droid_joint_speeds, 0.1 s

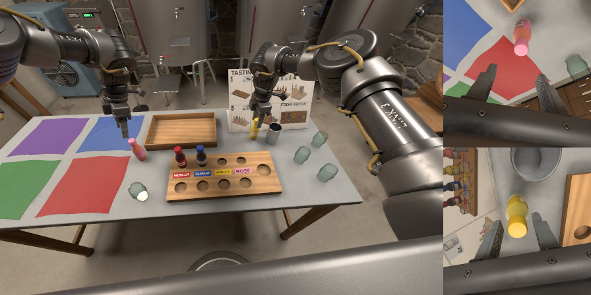R joints 100 11 -128 54 -65 29 41, 672 -237 114, 0 0 -100, -100 -8 0, 45. L joints 114 10 -143 69 -72 37 -102, 606 307 188, -15 25 -96, -86 -50 0, 60. Torso joints 775. Base. Camera 126 -9 615, 63 -7 -77, -12 -99 0

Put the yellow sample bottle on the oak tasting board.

[0.00, 0.00, 0.00, -0.01, 0.00, 0.01, 0.00, 0.67, 0.00, 0.00, 0.00, -0.01, 0.00, 0.00, 0.00, 0.45, 0.000, 0.000, 0.000, 0.00]
